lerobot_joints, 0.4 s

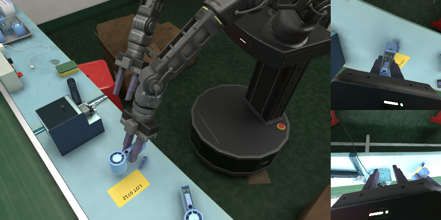R joints -18 64 -4 81 -18 5 -6, 693 73 82, 51 36 -79, -57 82 0, 46. L joints -1 65 -20 63 -22 27 35, 744 318 55, 40 19 -90, -42 91 0, 26. Torso joints 519. Camera 808 761 746, -26 -62 -74, -92 38 0
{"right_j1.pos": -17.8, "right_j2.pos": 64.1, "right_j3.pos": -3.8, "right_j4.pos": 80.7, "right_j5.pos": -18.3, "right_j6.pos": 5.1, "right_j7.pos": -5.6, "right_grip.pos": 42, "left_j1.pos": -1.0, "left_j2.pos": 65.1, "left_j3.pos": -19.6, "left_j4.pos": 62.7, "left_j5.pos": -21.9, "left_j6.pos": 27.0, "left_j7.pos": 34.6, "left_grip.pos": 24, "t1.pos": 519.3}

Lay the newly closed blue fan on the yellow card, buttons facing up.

{"right_j1.pos": -17.9, "right_j2.pos": 64.1, "right_j3.pos": -3.8, "right_j4.pos": 80.7, "right_j5.pos": -18.3, "right_j6.pos": 5.1, "right_j7.pos": -5.6, "right_grip.pos": 42, "left_j1.pos": 13.8, "left_j2.pos": 70.4, "left_j3.pos": -7.7, "left_j4.pos": 47.4, "left_j5.pos": -20.9, "left_j6.pos": 30.7, "left_j7.pos": 13.0, "left_grip.pos": 0, "t1.pos": 519.3}
